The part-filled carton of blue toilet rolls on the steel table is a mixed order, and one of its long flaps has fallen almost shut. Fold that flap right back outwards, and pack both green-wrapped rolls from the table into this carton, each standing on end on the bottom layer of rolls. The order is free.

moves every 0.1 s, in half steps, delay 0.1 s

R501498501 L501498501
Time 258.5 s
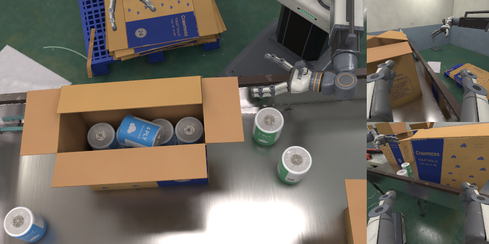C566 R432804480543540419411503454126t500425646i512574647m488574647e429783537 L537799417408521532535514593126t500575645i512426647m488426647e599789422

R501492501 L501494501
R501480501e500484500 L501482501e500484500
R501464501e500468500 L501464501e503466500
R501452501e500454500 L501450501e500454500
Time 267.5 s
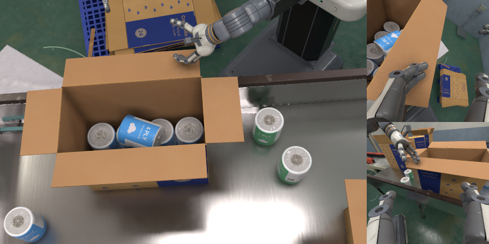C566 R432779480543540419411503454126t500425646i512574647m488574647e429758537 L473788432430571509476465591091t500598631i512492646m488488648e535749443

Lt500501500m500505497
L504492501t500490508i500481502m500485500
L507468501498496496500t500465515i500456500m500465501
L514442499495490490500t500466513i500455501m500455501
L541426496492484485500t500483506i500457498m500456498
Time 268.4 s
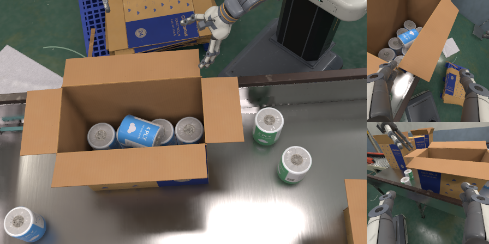C566 R432779480543540419411503454126t500425646i512574647m488574647e429758537 L489773429441581494457475587126t500574646i512430647m488427647e541733448

L609532477502480483500
L603550474503480484500
L596562473504482487500
L586572475504482487500
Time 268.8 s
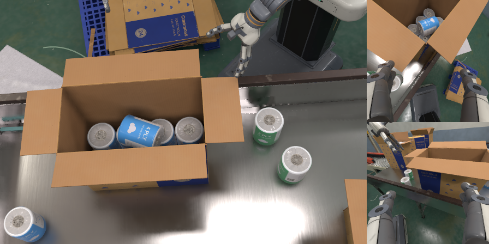C566 R432779480543540419411503454126t500425646i512574647m488574647e429758537 L510780424452587487442479579126t500575646i512426647m488426647e555735449

L581580476504482487500
L575584476505484488500
L571588475507484490500
L567590474507484490500
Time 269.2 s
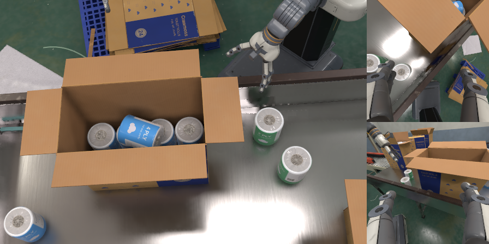C566 R432779480543540419411503454126t500425646i512574647m488574647e429758537 L527798418460590485432482571126t500575646i512426647m488426647e565747448

L562594475505484491500
L560596475505486491500
L557596476505486491500
L553598477505486491500
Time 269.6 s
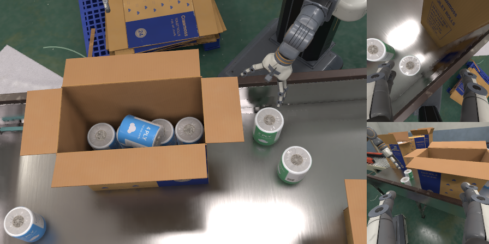C566 R432779480543540419411503454126t500425646i512574647m488574647e429758537 L539818413467593485424483562126t500575646i512426647m488426647e572761444

L550600480505486491500
L543602482505484491500
L534602483505484491500
L519586488504488493500
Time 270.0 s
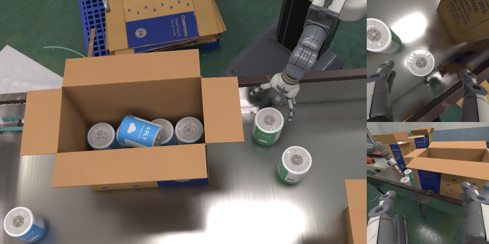C566 R432779480543540419411503454126t500425646i512574647m488574647e429758537 L549840408475596486416485553126t500575646i512426647m488426647e576777440

L508562491504490496500
L503532497503494497500
hold
hold
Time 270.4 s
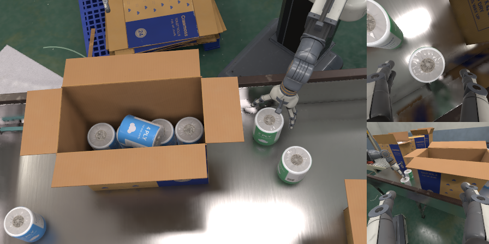C566 R432779480543540419411503454126t500425646i512574647m488574647e429758537 L550851407478597487413487547126t500575646i512426647m488426647e576787437

hold
hold
L501516501t500496500i500504500m500504500
L502536504t500495500i500505500m500505500
L499556501t500495500i500504500
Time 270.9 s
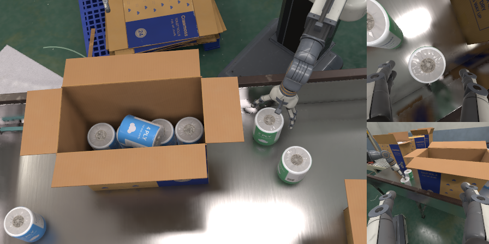C566 R432779480543540419411503454126t500425646i512574647m488574647e429758537 L550854407479597487413487548126t500573646i512429647m488429647e575788437

L496562499t500496500i500504500m500504500
L494558497t500496500i500504500m500504500
L496546499i500504500m500504500
L499526499t500497500i500504500m500503500
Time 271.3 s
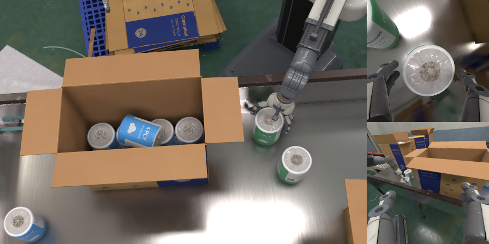C566 R432779480543540419411503454126t500425646i512574647m488574647e429758537 L549866406479597487413487548115t500567646i512434647m488434647e574798436

Li500504500m500503500
Lt500497499i500503499m500503499
Lt500502499i500503499m500503499
Lt500503500i500504500m500504500
Li500505500m500505500
Li500505500m500505500
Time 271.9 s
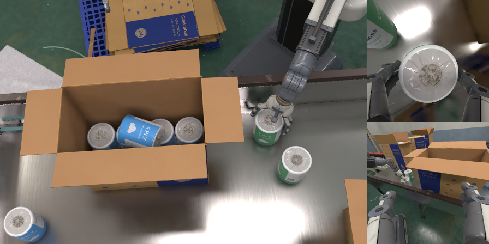C566 R432779480543540419411503454126t500425646i512574647m488574647e429758537 L549868406479597487413487548108t500567645i512442647m488442647e574801435

Li500505500m500505500
Li500505500m500499500
Lt500498500i500501500m500501500
L501492501t500488502i500506501m500507501
L501468501t500479502i500512501m500514501
L501440501499500499500t500475502i500518501m500518501
